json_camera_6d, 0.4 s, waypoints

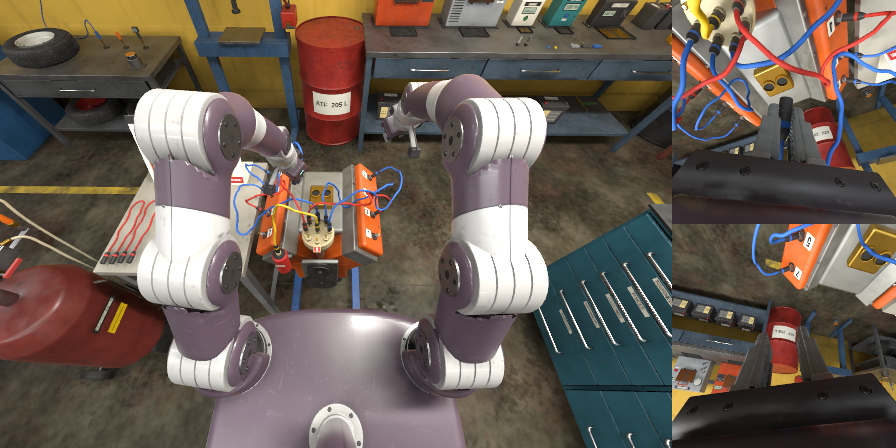R 171 -266 750, -2 -3 100, -92 40 0, 32. L -123 -144 772, 6 16 99, -82 -56 14, 15. Base. Head 0 57. Camera 1748, 0 -54 -84
{"right": {"position": [0.171, -0.266, 0.750], "rotation": [0.398, 0.917, 0.039, -0.917, 0.398, -0.004], "gripper": 0.032}, "left": {"position": [-0.123, -0.144, 0.772], "rotation": [-0.573, 0.814, -0.096, -0.817, -0.559, 0.142], "gripper": 0.015}, "base": [0.000, 0.000, 0.000], "head": [0.001, 0.999]}

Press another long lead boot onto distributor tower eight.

{"right": {"position": [0.175, -0.264, 0.746], "rotation": [0.397, 0.917, 0.041, -0.918, 0.397, -0.004], "gripper": 0.032}, "left": {"position": [-0.120, -0.142, 0.768], "rotation": [-0.574, 0.813, -0.094, -0.816, -0.561, 0.139], "gripper": 0.000}, "base": [0.000, 0.000, 0.000], "head": [0.001, 0.999]}
